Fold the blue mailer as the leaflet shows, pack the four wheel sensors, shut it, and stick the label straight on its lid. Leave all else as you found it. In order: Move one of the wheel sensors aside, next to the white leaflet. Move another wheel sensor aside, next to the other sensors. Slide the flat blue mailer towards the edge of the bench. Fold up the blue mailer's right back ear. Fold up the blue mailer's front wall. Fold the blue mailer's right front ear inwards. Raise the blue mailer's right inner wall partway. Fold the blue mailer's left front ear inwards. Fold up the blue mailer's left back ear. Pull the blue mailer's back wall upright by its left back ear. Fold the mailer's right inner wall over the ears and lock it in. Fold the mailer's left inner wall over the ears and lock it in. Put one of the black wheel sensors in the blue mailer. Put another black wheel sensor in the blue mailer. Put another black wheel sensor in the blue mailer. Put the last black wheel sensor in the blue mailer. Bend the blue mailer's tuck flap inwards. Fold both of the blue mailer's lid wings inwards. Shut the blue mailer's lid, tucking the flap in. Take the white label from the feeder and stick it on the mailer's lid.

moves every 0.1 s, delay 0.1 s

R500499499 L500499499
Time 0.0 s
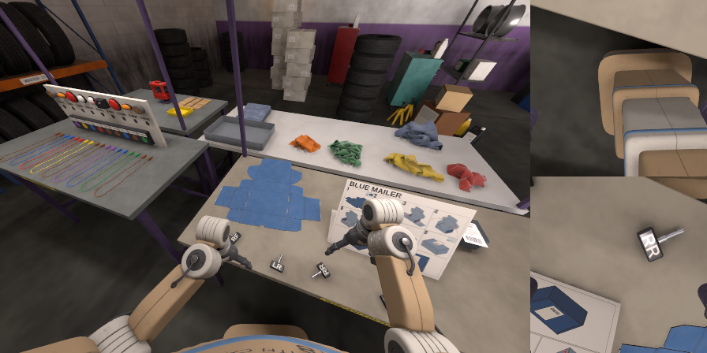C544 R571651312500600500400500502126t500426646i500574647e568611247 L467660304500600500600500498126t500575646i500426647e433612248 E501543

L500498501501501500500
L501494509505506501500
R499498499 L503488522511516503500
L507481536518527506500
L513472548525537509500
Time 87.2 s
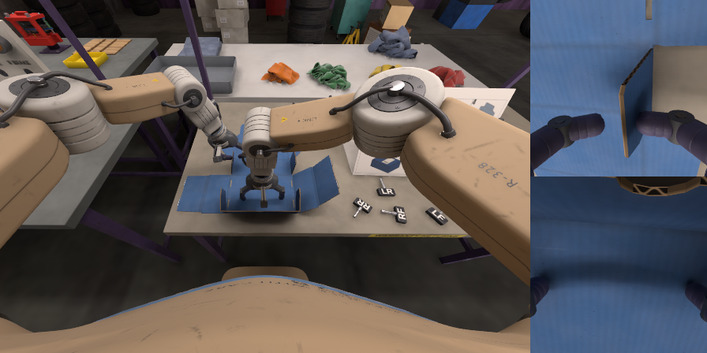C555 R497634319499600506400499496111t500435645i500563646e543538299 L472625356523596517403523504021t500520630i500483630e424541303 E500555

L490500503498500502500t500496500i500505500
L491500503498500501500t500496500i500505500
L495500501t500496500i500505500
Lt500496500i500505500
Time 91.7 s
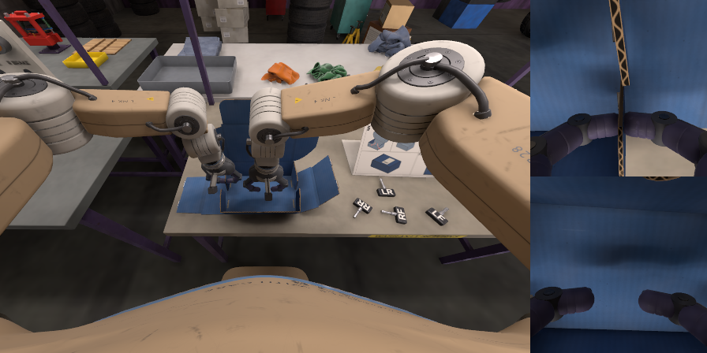C556 R500625321498600509400498497030t500475630i500522631e548532300 L467628331505598518400505501000t500510630i500495630e417540302 E500555

R510487503503501501500
R509485504502501501500
R509484505502501501500
R509485504503500501500
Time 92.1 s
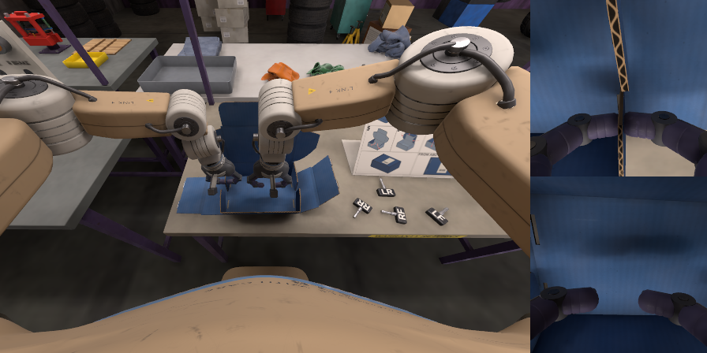C556 R503620322496599512400496498028t500477630i500522631e553529301 L467628330505598518400505501000t500510630i500495630e417541302 E500555

R509484504503500501500
R510485504502501501500
R510486504502501500500
R510488504502501500500
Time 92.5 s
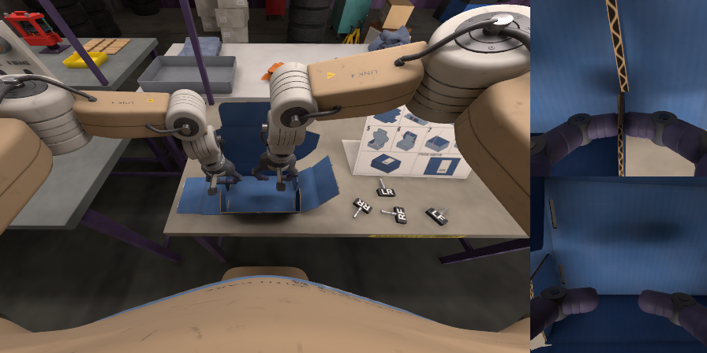C556 R506614325495599516400495498028t500477630i500522631e558524302 L467628330505598518400505501000t500510630i500495630e417541302 E500555

R512493504
R514498505
R515501504
R515502504
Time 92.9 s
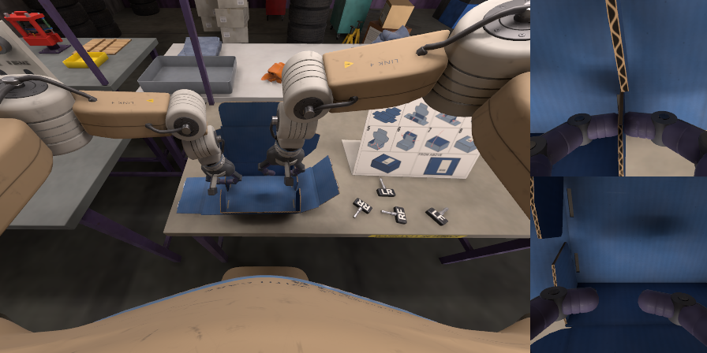C556 R511611327495598518400495499028t500477630i500522631e563523302 L467628330505598518400505501000t500510630i500495630e417541302 E500555

R516502504
R515501504500500501500
R515501504
R515501504
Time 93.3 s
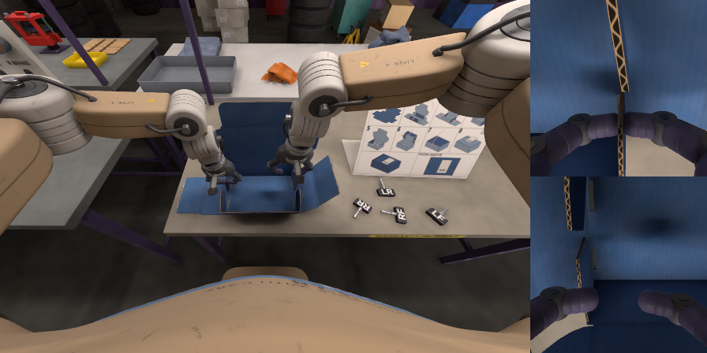C556 R517612329494598518400494499028t500477630i500522631e569523303 L467628330505598518400505501000t500510630i500495630e417541302 E500555

R515501504
R514502504t500503500i500497500
R509510502t500501499i500495498e504506501
R504519500t500502500i500498500e499511502
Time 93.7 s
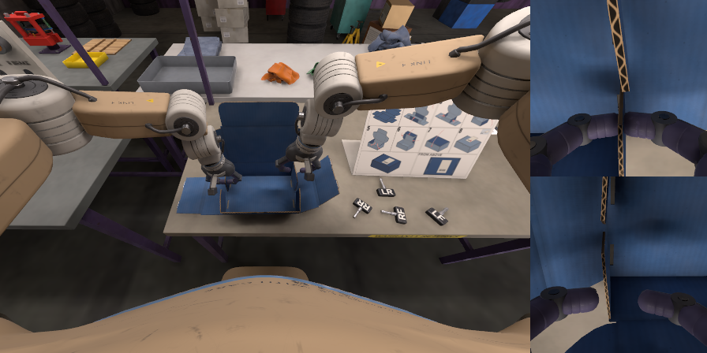C556 R523613332494598518400494499027t500478630i500521631e574524303 L467628330505598518400505501000t500510630i500495630e417541302 E500555

R500523499t500502499i500495498e495514502
R500523499t500503500i500496500
R500520498t500504500i500496500
R500515498i500496501
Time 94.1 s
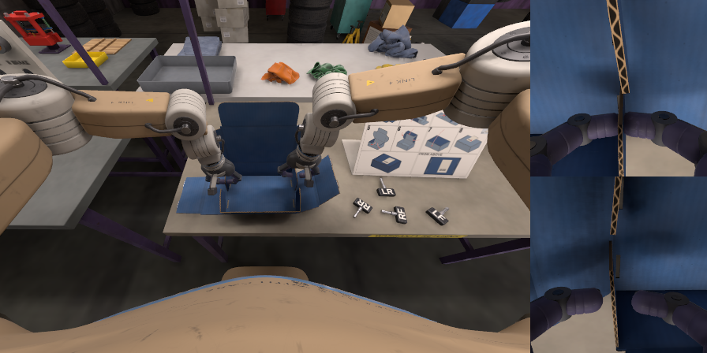C556 R524622332494598517400494499019t500481629i500516630e574529303 L467628330505598518400505501000t500510630i500495630e417541302 E500555

R500508499t500503501i500496501
Rt500503500i500496500
Rt500504500i500495500
Rt500504500i500495500
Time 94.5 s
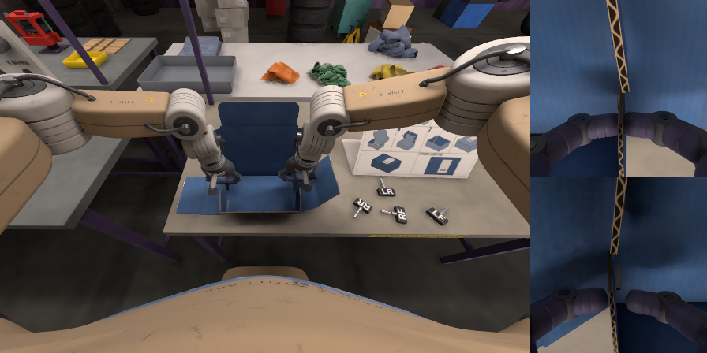C556 R524627332494598518400494499010t500485630i500512631e573532304 L467628330505598518400505501000t500510630i500495630e417541302 E500555

Rt500504500i500495500
Rt500504500i500495500 Lt500493496i500512493
Rt500504500 Lt500497499i500505498
Rt500501499i500497498 Lt500501500i500499500
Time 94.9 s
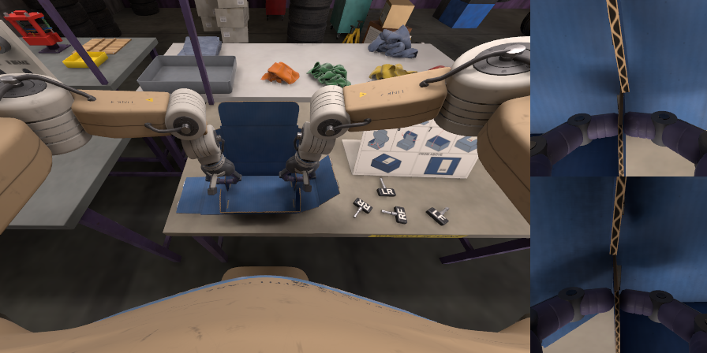C556 R524627332494598518400494499001t500489630i500507631e573532304 L467628330505598518400505501000t500510630i500495630e417541302 E500555

Rt500504496i500491494 Lt500503500i500497500
Rt500508493i500486489 Lt500505500i500495500
Ri500486490 Lt500514500i500483500
Rt500509495i500486491 Lt500511500i500485500
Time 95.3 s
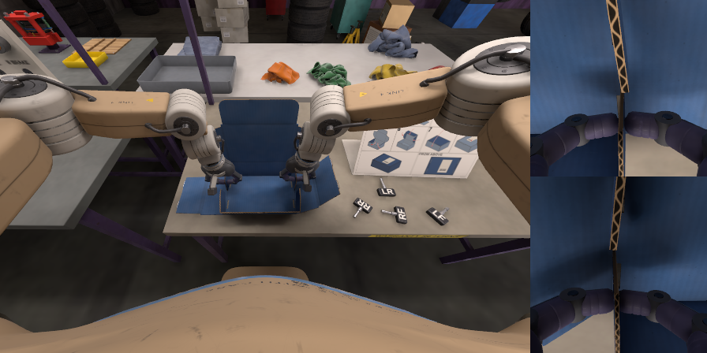C556 R524626332494598518400494499000t500490629i500505630e573532304 L467628330505598517400505501004t500513630i500493630e417541302 E500555

R501500498 Lt500505500i500490500
hold
hold
Lt500499500
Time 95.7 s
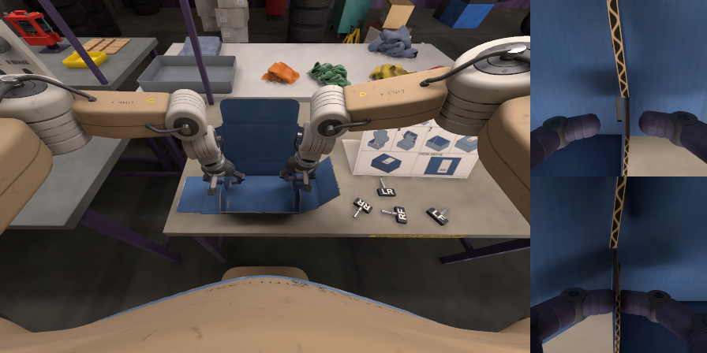C556 R524626332494598518400494499000t500491629i500505630e573532304 L467628330505598518400505501027t500523630i500479630e417541302 E500555

hold
L499496499
R500501498 L498483499e498487500
R500503497 L498470499e499471500
R501504496500500499500e498501500 L497464498e499463499
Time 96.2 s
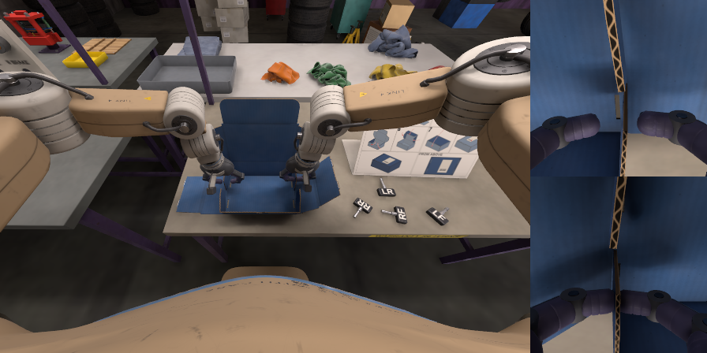C556 R524627332494598518400494499000t500491629i500505630e573532304 L467626330505598518400505501026t500522630i500479630e416539302 E500555

R501505496e499505501 L496464498501502500500e495468497
L491471497505511496500e473479491
L486479496509522491500e452497485
L482487495511527489500
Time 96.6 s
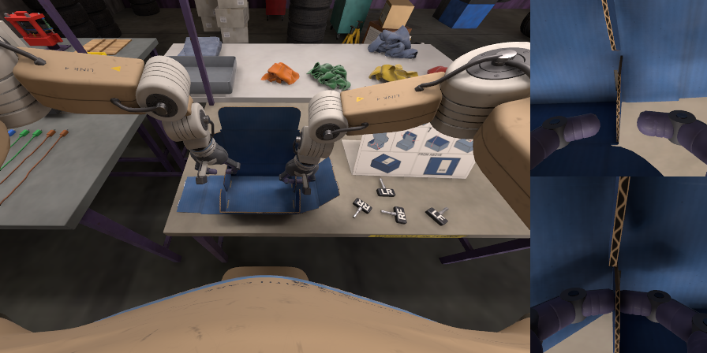C556 R524628331494598518400495499000t500491629i500505629e572533304 L464612330509597521401507508026t500522630i500479630e411526300 E500555

L482489495512528489500
L484492495512528489500
L485494496512529489500
L486497496513529489500
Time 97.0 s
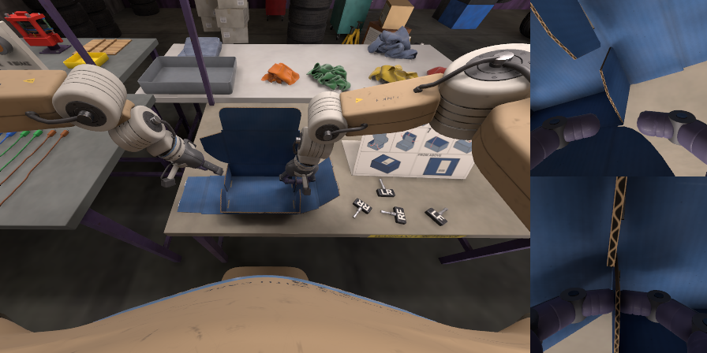C555 R525629331495598518400495499000t500491629i500505629e573534304 L458608329534590528414518548026t500522630i500479630e387531289 E500555

L487499496513528489500
L487502496512528489500
L487505497513529489500
L488508497513529489500
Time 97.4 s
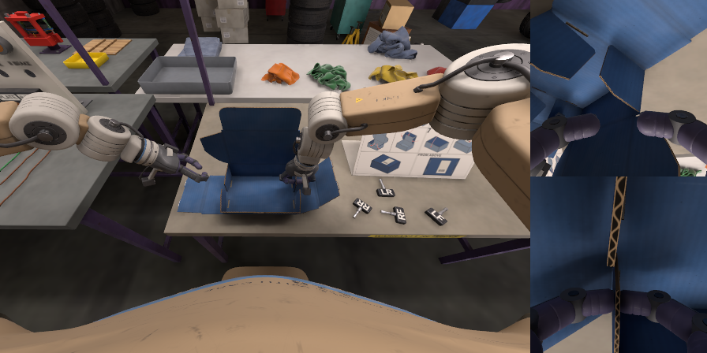C555 R525629331495598518400495499000t500491629i500505629e573534304 L453608327558578524444517581026t500522630i500479630e372538275 E500555

L489510497513529489500
L491512497512528489500
L492513497512527489500
L496508498508517493500
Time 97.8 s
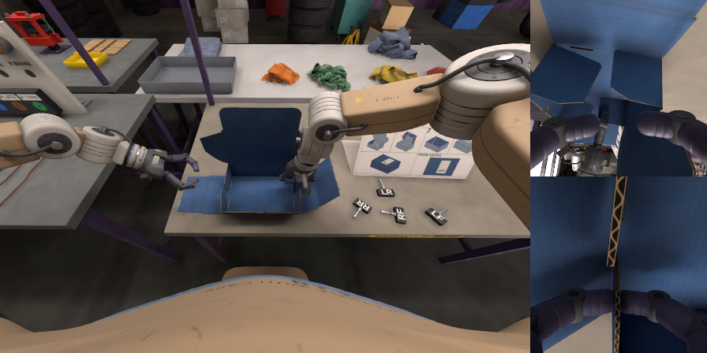C555 R525629331495598518400495499000t500491629i500505629e573534304 L448613326577564508484507599026t500522630i500479630e371543273 E500555

L499502498
L501498498501501500500
hold
hold
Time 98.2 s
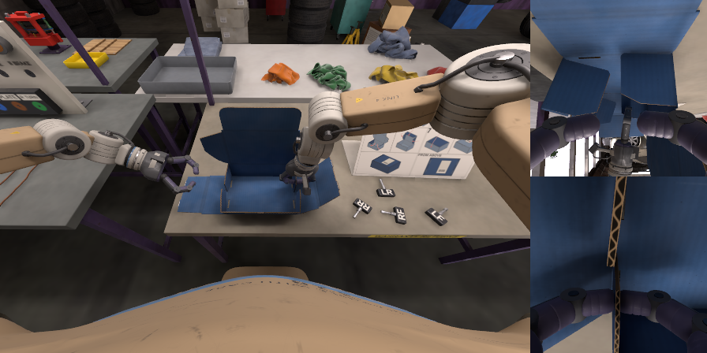C555 R525629331495598518400495499000t500491629i500505629e573534304 L447615325581558500500500600026t500522630i500479630e373545275 E500555

hold
Lt500510506i500490507
Lt500537512i500464514
Lt500562504i500436506
Lt500564490i500433491
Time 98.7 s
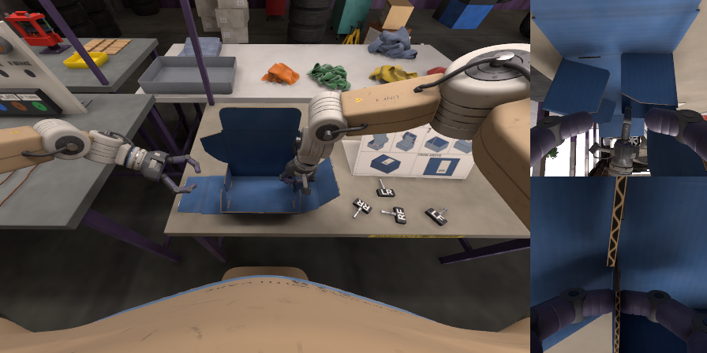C555 R525629331495598518400495499000t500491629i500505629e573534304 L447615325581558500500500600052t500535638i500466639e373545275 E500555

Li500457486
Lt500518489i500478487
Lt500507495
hold
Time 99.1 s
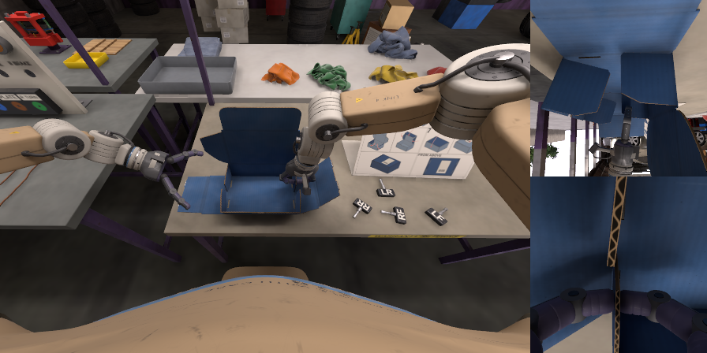C555 R525629331495598518400495499000t500491629i500505629e573534304 L447615325581558500500500600126t500598628i500402632e373545275 E500555

L503501498
L511510496
L519520494
L523524494
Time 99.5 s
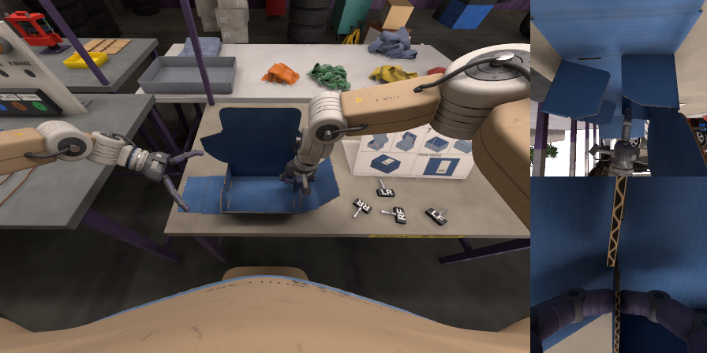C555 R525629331495598518400495499000t500491629i500505629e573534304 L449617325581558500500500600126t500602626i500398629e374546276 E500555

L524524495e513514512
L524522497
L522519498
L514511499
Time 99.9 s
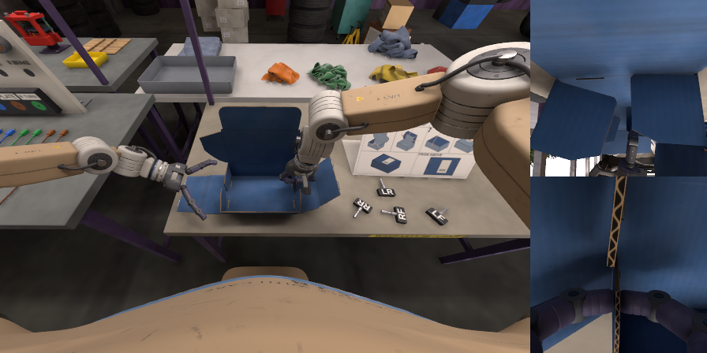C555 R525628331495598518400495499000t500491629i500505629e573533304 L458626323581558500500500600126t500602626i500398629e379551280 E500555

L507503499
L511499499
L520498499
L525498498
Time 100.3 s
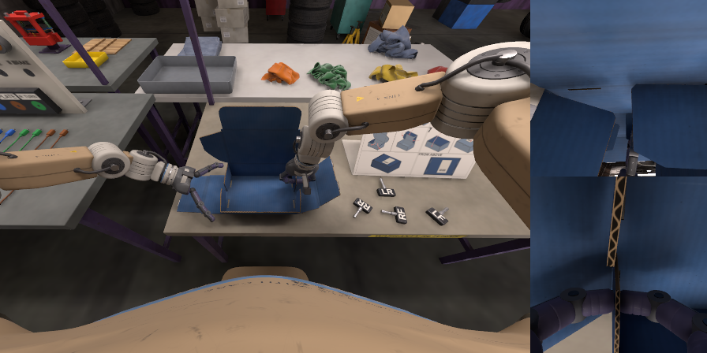C555 R525628331495598518400495499000t500491629i500505629e573533304 L463630323581558500500500600126t500602626i500398629e382554282 E500555

L524498499t500494505i500507504
L516497501t500488510i500513508
L506495502t500488510i500513509
L502496503t500488510i500498499
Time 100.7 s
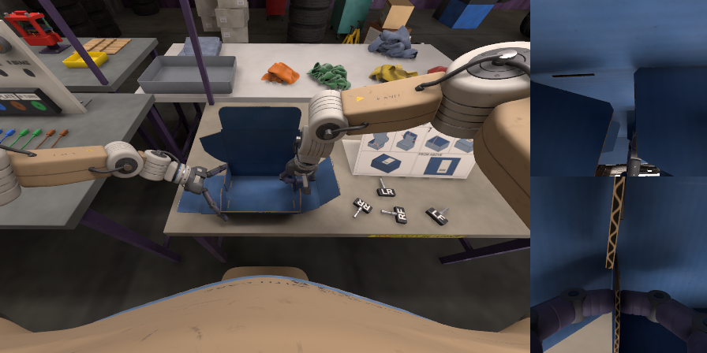C555 R525628331495598518400495499000t500491629i500505629e573533304 L472630323581558500500500600126t500596631i500404632e385556285 E500555

L502498502t500498501i500506504
L502499502t500501498i500507504
L502499501t500499500i500514507
L501499501t500496502i500510505
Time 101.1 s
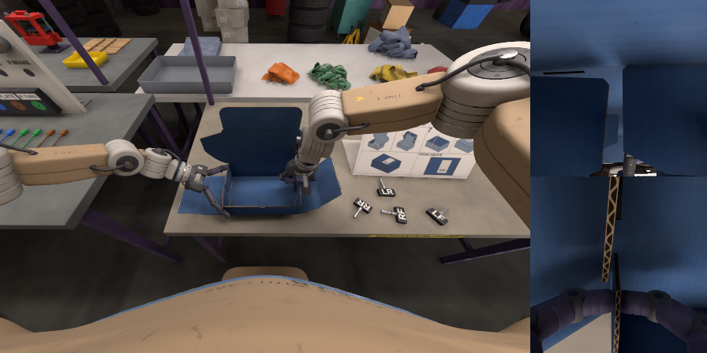C555 R525628331495598518400495499000t500491629i500505629e573533304 L472629325581558500500500600126t500590636i500407634e386555285 E500555

Lt500495503i500508504
Li500506504
hold
Lt500499501i500506504
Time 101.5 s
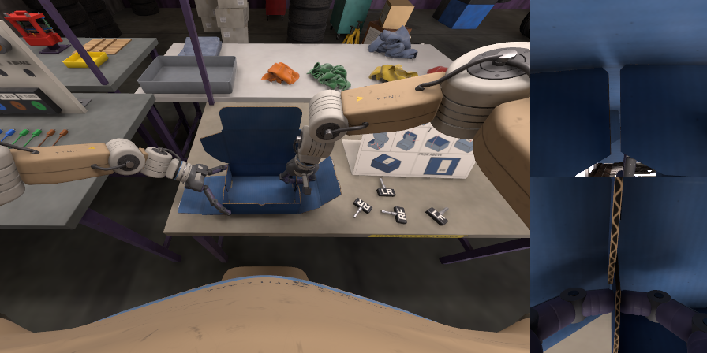C555 R525628331495598518400495499000t500491629i500505629e573533304 L472629325581558500500500600126t500587637i500412637e386555286 E500555

Li500507504
Lt500498501i500508504
Lt500497502
R501499499500500500500
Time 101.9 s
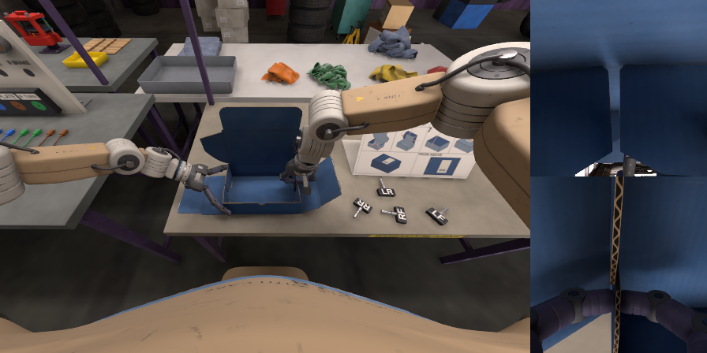C555 R525628331495598517400495499000t500491629i500505629e573533304 L472629325581558500500500600126t500587638i500413638e386555286 E500555

hold
hold
hold
R501499499
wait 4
Rt500504498i500493496
Rt500499500i500499500
Rt500497500i500502500 Lt500498501
R501499499t500496500i500505500
Rt500489500i500514500
Rt500487502i500515501
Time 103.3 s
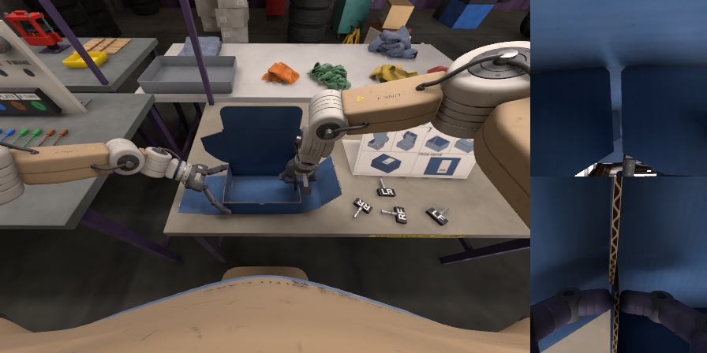C556 R525628331495598517400495499005t500487629i500508630e573533304 L472629325581558500500500600126t500587638i500414638e386555286 E500555

Rt500493501i500510501 Lt500497502i500507504
Rt500499500 Lt500496502i500509504
Lt500495503i500510505
Lt500494503i500511505
